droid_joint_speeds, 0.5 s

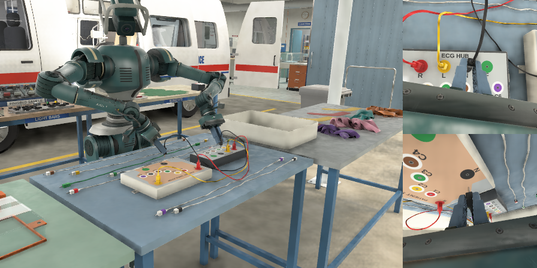R joints 79 56 -102 108 91 -37 -24, 456 -136 102, 20 56 -80, -94 34 0, 12. L joints 71 44 -93 110 36 -63 67, 527 148 102, 60 -10 -80, -19 -98 -3, 12. Torso joints 493. Base. Camera 1469 -1053 523, -64 73 -25, 75 66 2

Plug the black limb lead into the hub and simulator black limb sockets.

[-0.07, -0.02, -0.02, -0.03, -0.05, 0.06, 0.00, 1.00, -0.07, -0.01, -0.01, -0.05, -0.07, 0.05, 0.01, 1.00, 0.000, 0.000, 0.000, 0.000]
